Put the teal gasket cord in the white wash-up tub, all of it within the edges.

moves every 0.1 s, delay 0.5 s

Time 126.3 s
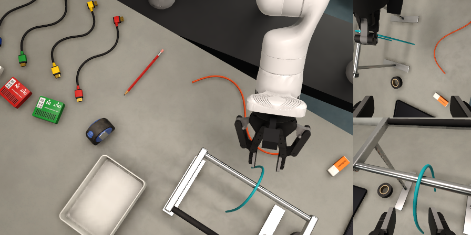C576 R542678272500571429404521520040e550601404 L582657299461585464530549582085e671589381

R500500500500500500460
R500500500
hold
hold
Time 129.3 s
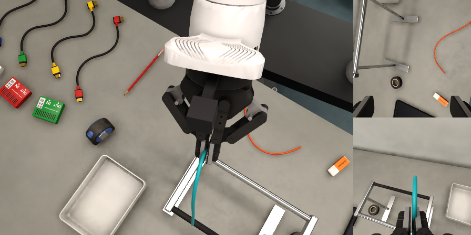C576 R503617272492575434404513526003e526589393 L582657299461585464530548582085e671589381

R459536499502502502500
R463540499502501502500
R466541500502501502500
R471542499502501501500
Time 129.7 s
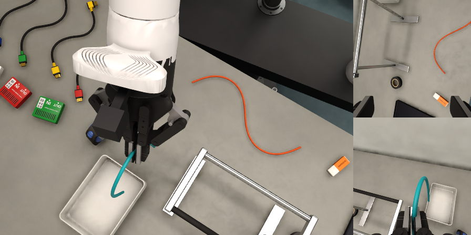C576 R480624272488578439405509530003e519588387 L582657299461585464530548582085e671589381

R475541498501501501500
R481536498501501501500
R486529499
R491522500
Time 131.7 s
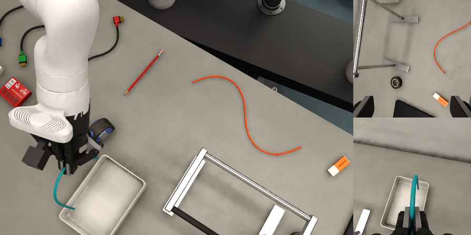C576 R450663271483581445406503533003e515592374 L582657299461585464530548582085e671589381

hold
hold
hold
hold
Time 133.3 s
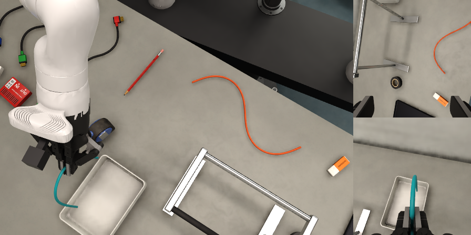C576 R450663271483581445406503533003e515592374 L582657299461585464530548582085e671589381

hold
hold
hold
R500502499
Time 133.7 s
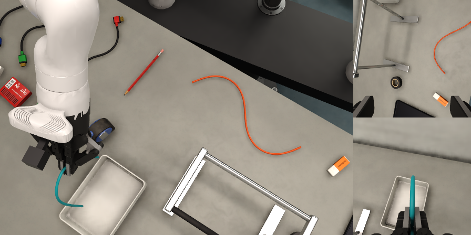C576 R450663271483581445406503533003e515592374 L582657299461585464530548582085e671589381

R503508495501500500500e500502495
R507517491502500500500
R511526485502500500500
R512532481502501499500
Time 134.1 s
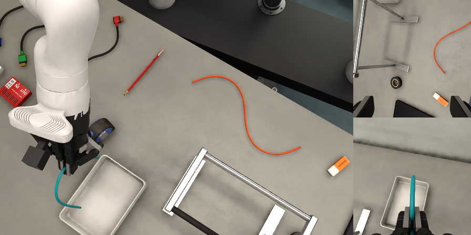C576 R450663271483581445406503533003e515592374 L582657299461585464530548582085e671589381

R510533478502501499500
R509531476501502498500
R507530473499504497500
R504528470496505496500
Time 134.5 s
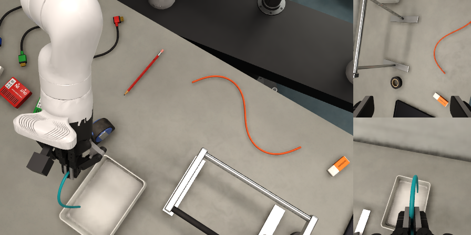C576 R452668268483582446406502533003e516595369 L582657299461585464530548582085e671589381

R498523469494508495500
R493518470493512494500
R494516478494515494500e502517483
R495516487497516495500
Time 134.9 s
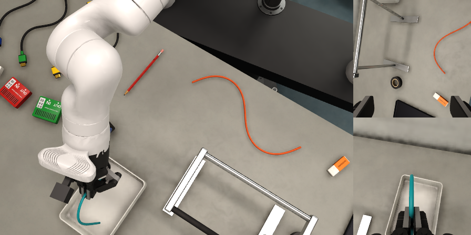C576 R456683258484584449407504536003e519604357 L582657299461585464530548582085e671589381

R498515497501516495500
R500515504504516494500
R501516509506515493500
R501517512508514493500
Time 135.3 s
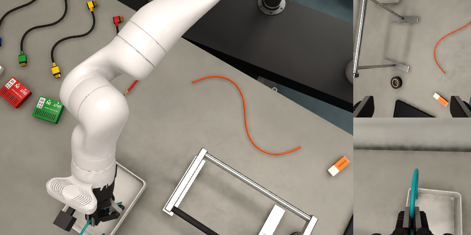C576 R455693245482582445414514549003e519612347 L582657299461585464530548582085e671589381

R501518514509513492500
R502520515510512491500
R501521516510511491500
R502520516511510490500
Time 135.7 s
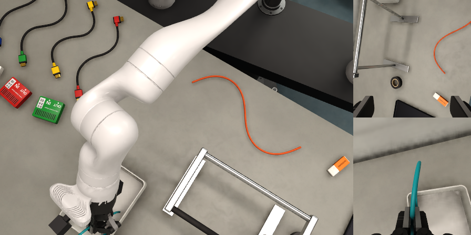C576 R454700244477585452430520569003e523620341 L582657299461585464530548582085e671589381

R503520516511509489500
R503521516510509488500
R503521516509510488500
R502521516509510487500
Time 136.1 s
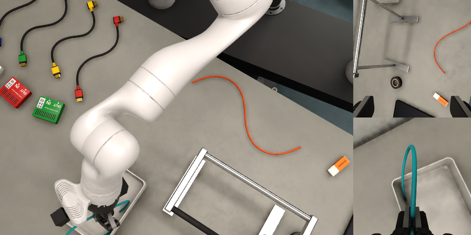C576 R455708250480593469448517584003e520627335 L582657299461585464530548582085e671589381

R503521516508509487500
R502521516508509487500
R503520515508509486500
R502520515507509486500
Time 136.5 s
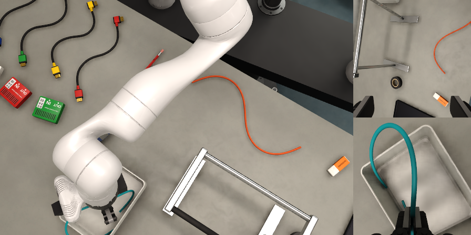C576 R456717257493599486464511593003e511632328 L582657299461585464530548582085e671589381

R502517513505507489500
R502511508503505492500
R501506504502503496500
hold
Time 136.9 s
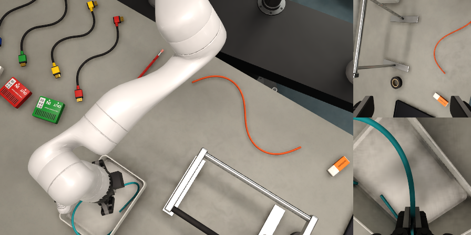C576 R458726265511599498479504598003e500637323 L582657299461585464530548582085e671589381

hold
hold
hold
R500500500500500500523
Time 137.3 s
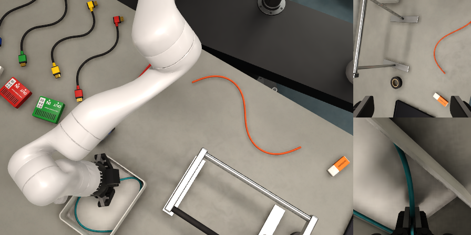C576 R459733269526597503489500599003e493640321 L582657299461585464530548582085e671589381

hold
hold
hold
hold
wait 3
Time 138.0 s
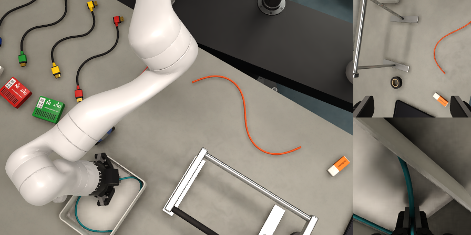C576 R459733269526597503490500599003e493640321 L582657299461585464530548582085e671589381

R500493500
R500480500e497488506
R500465501498500501500
R500456504496501502500
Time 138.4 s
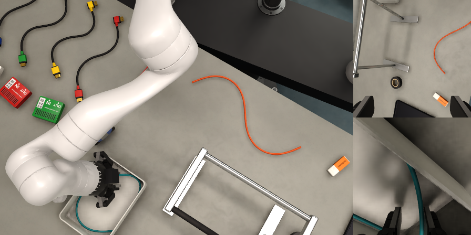C576 R459733269526597503490500599026e493640321 L582657299461585464530548582085e671589381

R502457507493502504500
R502464511489503506500
R503471514486503507500
R502473515485504508500
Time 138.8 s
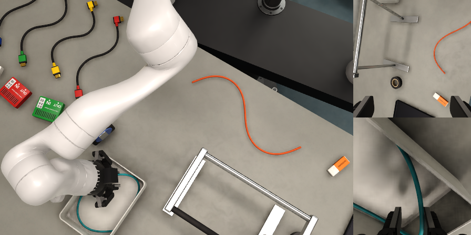C576 R459725270525597502490501599026e493635323 L582657299461585464530548582085e671589381

R502472515485504508500e532462546
R503473516485504508500e529464549
R502475515486504508500e525470548
R502479512489503507500
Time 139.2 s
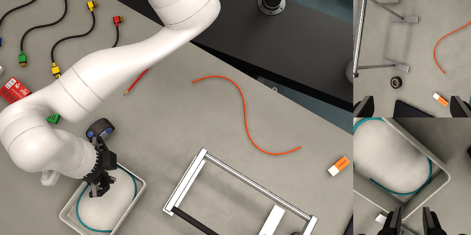C576 R459710273519597488493513599026e501623332 L582657299461585465530548582085e671589381

R501486508493502505500
R501494503
hold
hold
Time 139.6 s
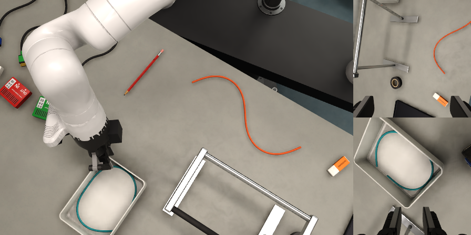C576 R461696281505593462496538592026e517603357 L582657299461585465530548582085e671589381

R500500500
hold
hold
hold
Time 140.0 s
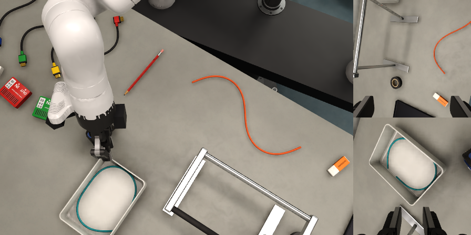C576 R461693283501590457496543590026e520599364 L582657299461585464530548582085e671589381

hold
hold
hold
hold
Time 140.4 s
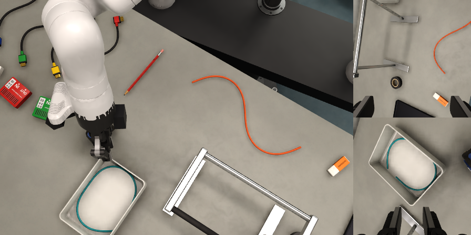C576 R461693283500590457496543590026e521600364 L582657299461585464530548582085e671589381

hold
hold
hold
hold
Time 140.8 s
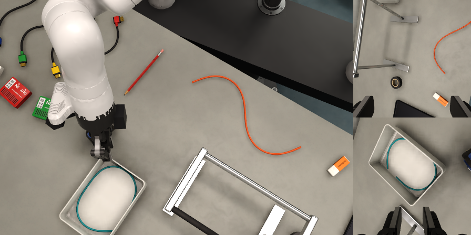C576 R461693283500590457496543590026e521600364 L582657299461585464530548582085e671589381

done
